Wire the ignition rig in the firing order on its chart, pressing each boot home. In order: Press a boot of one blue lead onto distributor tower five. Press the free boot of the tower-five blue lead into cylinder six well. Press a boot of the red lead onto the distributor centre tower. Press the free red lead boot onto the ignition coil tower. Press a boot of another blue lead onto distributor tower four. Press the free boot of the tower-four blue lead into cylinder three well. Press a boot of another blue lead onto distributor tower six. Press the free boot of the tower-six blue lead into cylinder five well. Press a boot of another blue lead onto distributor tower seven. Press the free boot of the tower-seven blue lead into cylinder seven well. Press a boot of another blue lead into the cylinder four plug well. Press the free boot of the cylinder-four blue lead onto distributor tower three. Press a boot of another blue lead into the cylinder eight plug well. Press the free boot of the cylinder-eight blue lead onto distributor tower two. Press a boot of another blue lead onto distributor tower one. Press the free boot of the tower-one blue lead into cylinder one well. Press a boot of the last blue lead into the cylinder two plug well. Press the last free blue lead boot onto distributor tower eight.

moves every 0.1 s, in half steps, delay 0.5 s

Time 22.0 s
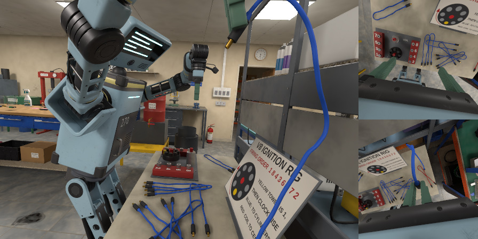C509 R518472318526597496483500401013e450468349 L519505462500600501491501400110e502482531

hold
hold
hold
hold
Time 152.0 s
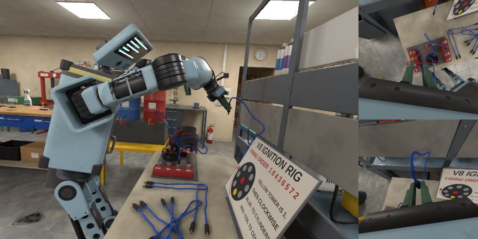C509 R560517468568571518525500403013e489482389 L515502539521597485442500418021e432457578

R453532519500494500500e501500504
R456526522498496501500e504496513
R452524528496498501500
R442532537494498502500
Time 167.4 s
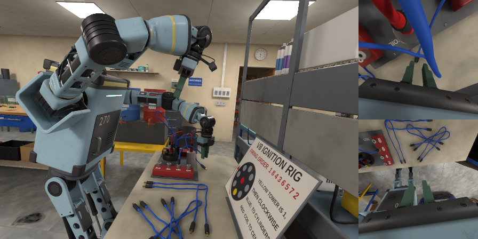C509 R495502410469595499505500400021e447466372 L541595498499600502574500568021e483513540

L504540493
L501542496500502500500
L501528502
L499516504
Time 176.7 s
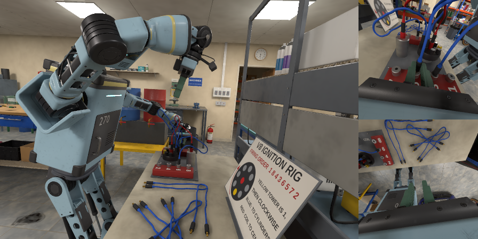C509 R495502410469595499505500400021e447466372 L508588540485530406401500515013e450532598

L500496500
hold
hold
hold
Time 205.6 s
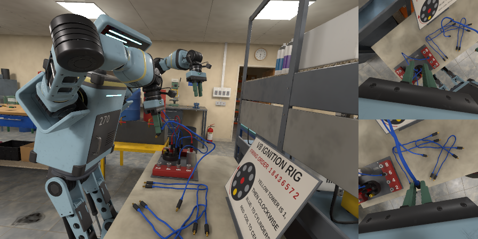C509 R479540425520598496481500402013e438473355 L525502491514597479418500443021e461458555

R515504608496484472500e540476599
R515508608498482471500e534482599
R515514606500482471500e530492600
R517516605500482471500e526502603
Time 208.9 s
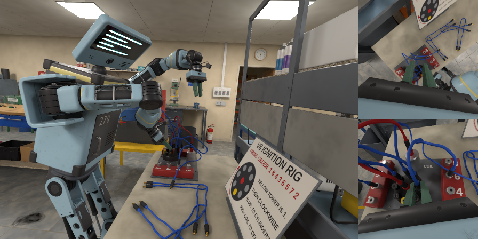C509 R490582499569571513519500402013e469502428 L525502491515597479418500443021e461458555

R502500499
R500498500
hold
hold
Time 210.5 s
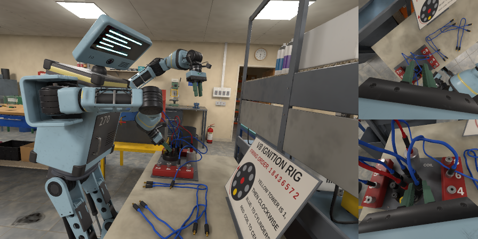C509 R489583499568572513519500402021e470507426 L525502491515597478418500443021e461458556

R498400478496494516500e493436444
R500404461497490519500e489440422
R498414440496488522500
R496424426494488522500 L495500497
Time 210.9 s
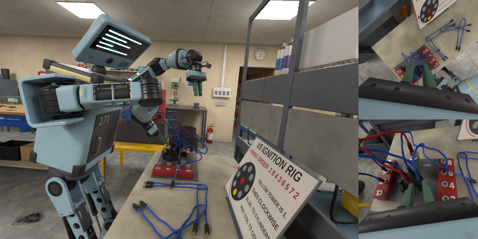C509 R482570498568572514520500402021e469499425 L525502491515597478418500443021e461458556

R497430420492488525500 L474512489502506499500e487486504
R496430418492488525500 L451524480502512499500e476474504
R494430417492488523500 L437526476502522501500e481482507
R495430416490488524500 L437526476505532503500e496498507
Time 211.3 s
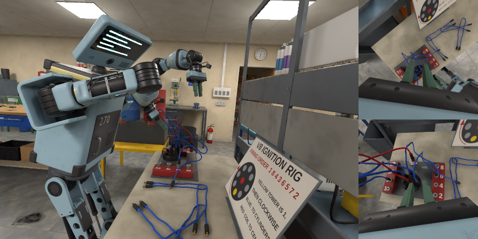C509 R481549491558580515526500403021e468486412 L525502491515597478418500443021e461458556

R499432415490490525500 L449526479505538503500e502504506
R499434413490490525500 L458520483505538503500
R499444407488488524500 L463518485505538503500
R500450402488488524500 L465516485504538501500
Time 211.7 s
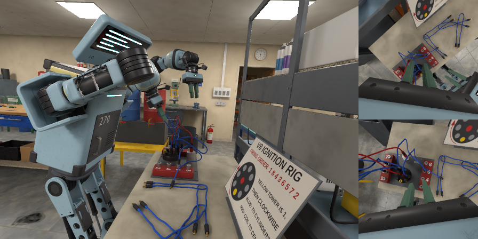C509 R480532473542590515534500406021e462479390 L518505488513597479414500448021e458455556

R503458398488488524500 L465516487506538500500
R504466395487488522500 L467516486506536500500
R506478393486488523500e467494462 L467514486506536498500
R507484390486488523500e455474467 L465514487506538498500
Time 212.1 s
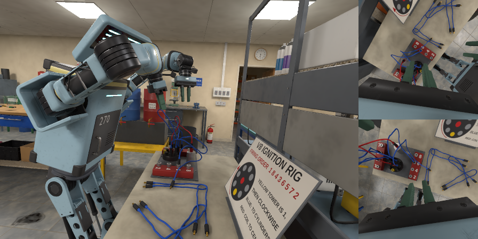C509 R480517455524596512543500409021e455476374 L507511483506598480403500474021e458455557

R509486390485488521500e453468472 L465514487506538498500
R509486392485488521500e457466479 L467514486505536496500
R509492390483490521500e463468487 L467520486506536498500e504504493
R509490390484490519500e464468491 L467516486505538496500e506506492
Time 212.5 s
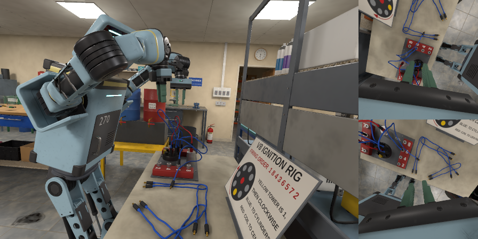C509 R480508432507600505551500414021e448478363 L499514480500599483400501503021e460456557

R509490392488492516500e463470494 L465514487505538496500e506504492
R506488395489494511500e469478492 L465514487505536495500
R505492412491496507500e480496487 L467518484503536495500
R505494436e488506487 L469518484503536495500
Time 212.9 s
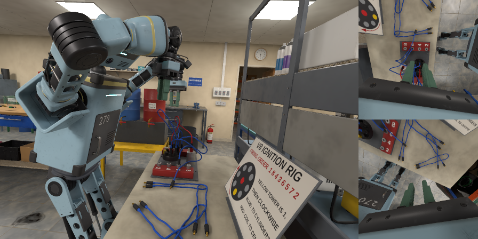C509 R483505405489599492560500420021e436470356 L490518477497599488406502535021e461457554

R505500465e493506491 L469520486503536495500
R503502489498500501500 L470522488503538495500
L472520487502538493500
L471524485502536493500
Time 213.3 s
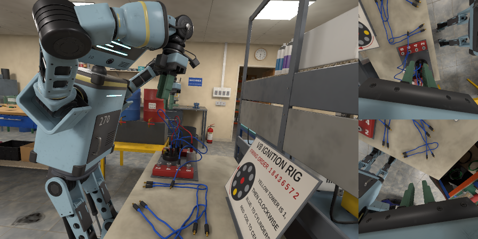C509 R484503385481597485564501423021e431466354 L484521474498600492418503557021e462458553

L473526485502536493500
L473528485500536494500
L475528484500536492500
L477530486500536492500
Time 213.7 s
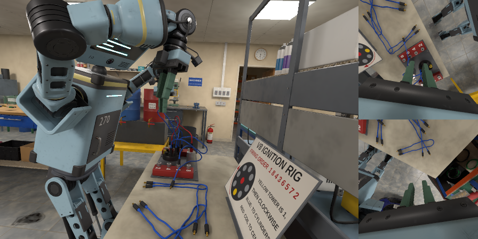C509 R485502379480597484564500423021e429467352 L477525471500600494438505578021e463459550

L479532485500538494500
L481532484498538494500
L484532486498536492500
L484534486498536492500
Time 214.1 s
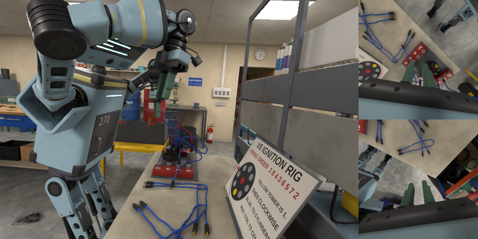C509 R485502379480597483564500423021e429467353 L471531468504600495463507593021e465460547

L486536485498536492500
L487536485496536495500
L488536487496538495500e511518489
L490538486498538492500e511516487
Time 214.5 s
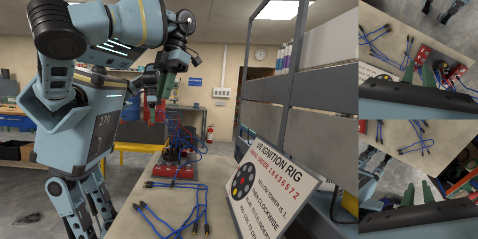C509 R485502379480597483564500423021e429467353 L466538464508599492491508599021e467463543

L492538488498536492500e511518489
L492536488496536495500
L494540487496536495500
L496540487496536495497
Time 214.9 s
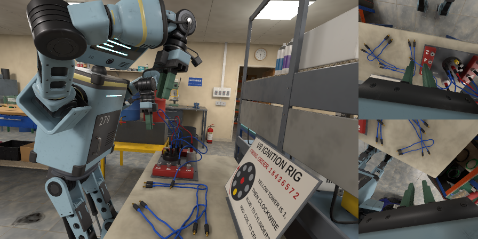C509 R485502379480597483564500423021e429467353 L463546461510599488520510598021e470467540

L499538488496536495497
L501538487496538493500
L505540488496538493500
L509540489496536495500
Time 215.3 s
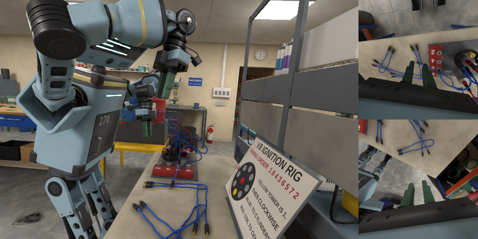C509 R485502379480597483564500423021e429467353 L461554458510598483547511588021e473471538

L514538490496536495500e511528501
L518536491495536495500e509526504
L523534492495536495500
L524530496496534495500
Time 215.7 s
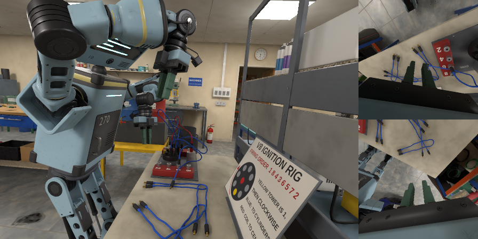C509 R485502379480597483564500423021e429467353 L461563455509597477571510570018e476478536

R500498500 L516518498497522497500
hold
hold
hold
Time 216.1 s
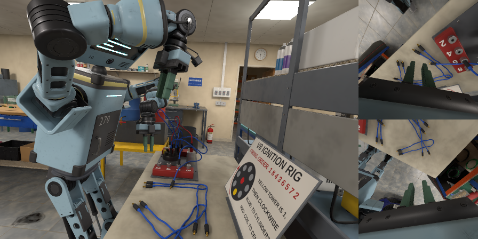C509 R485502379480597483564500423021e429467353 L464572453505596472588509547018e479485536

hold
L516510498499516496500
L531522498496532495500
L537524500495536495500
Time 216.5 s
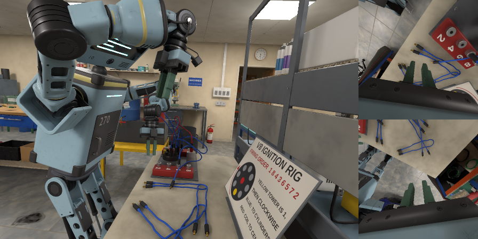C509 R485502379480597483564500423021e429467353 L467575453503595470593508535018e480489537

L538520502495536495500
L540518501495536495500
L544516500495538495500
L551516503493538496500
L559520502493536496500
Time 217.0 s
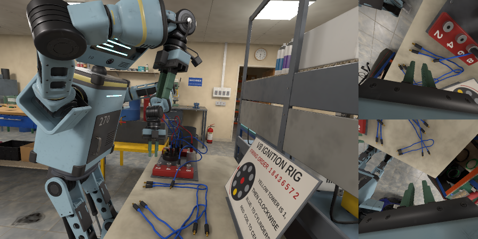C509 R485502379480597483564500423021e429467353 L470577452501595468597506523018e481492539

L569528502495532495500e502544499
L574536496495526497500
L553546481498514499500
L527556470
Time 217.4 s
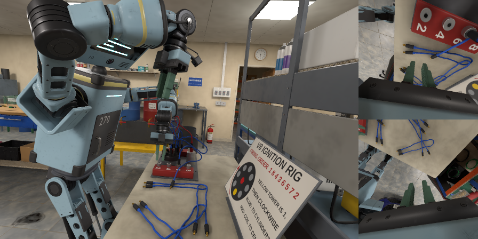C509 R485502379480597483564500423021e429467353 L481582452494593464600503492018e482502544

L507548465499502498500
L493540469
L493524481
L498508494
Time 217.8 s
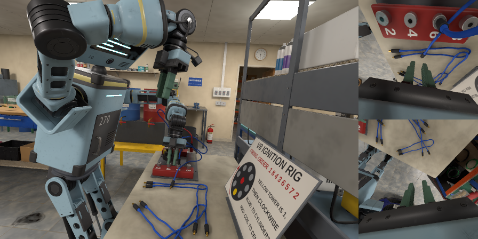C509 R485502379480597483564500423021e429466353 L494587452488592462596500472018e482510543

hold
L500500500
hold
L497506497507500496500
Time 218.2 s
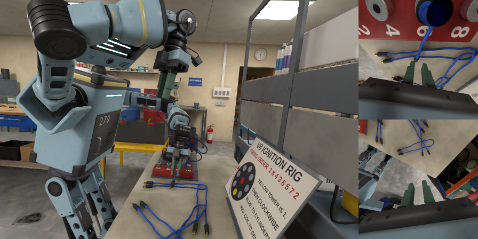C509 R485502379480597483564500423021e429467353 L497598445487592462595501469018e482519535

L494510493515502494503
L492512492519502495500
L494512493521502494500
L495512495519502493500
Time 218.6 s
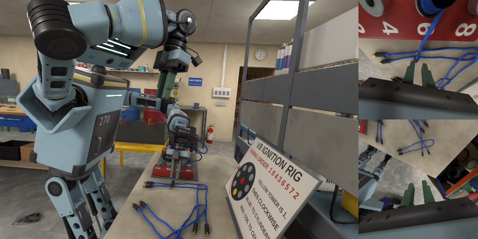C509 R485502379480597483564500423021e429467353 L497599445488592462595500469018e482519534

L495512497515502494500
L499518502510500497500
L500522506
L499516504
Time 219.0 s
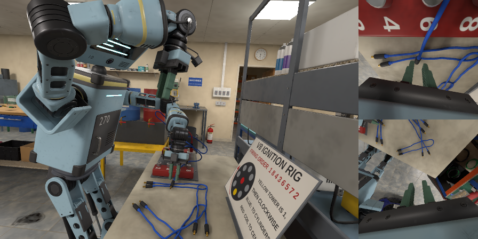C509 R485502379480597483564500423021e429467353 L495601443491596473595500468021e482517528

hold
hold
L500500500500500500479
hold
